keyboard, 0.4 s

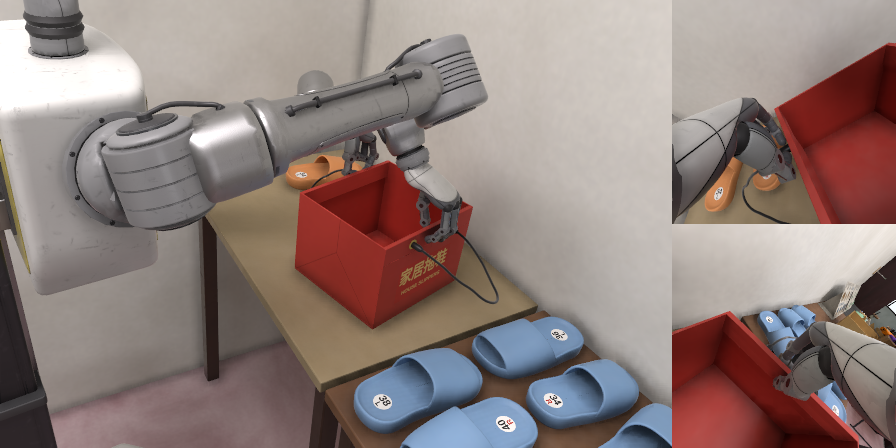R 257 657 1004, 0 100 0, 82 0 -57, 5, tips 17 39 134, 25 62 135, 6 59 134, -11 55 130. L 115 660 1225, 11 99 -12, -75 0 -66, 5, tips 17 -36 122, 19 -65 123, 7 -49 68, -11 -46 60. Base. Camera 1619, 5 55 84, 100 -9 0

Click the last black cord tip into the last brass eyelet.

R> x5 index 0 1 0 ring 0 1 0 L> a59 r16 s1 k2 e4 l1 z12 thumb 0 5 1 index 0 -5 0 middle 0 1 11 ring 0 3 10
